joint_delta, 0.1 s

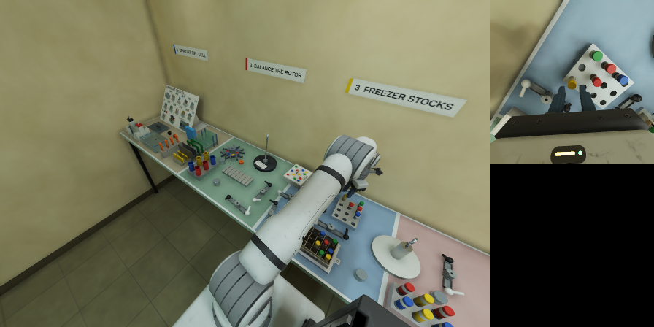R joints 98 61 65 0 54 35, -37 -684 866, 0 0 -100, -72 69 -1, 27. Torso joints 542. Base. Camera -23 86 1581, 48 -57 -67, -76 -64 0

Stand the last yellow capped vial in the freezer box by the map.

R501515496500489499500 B500500500
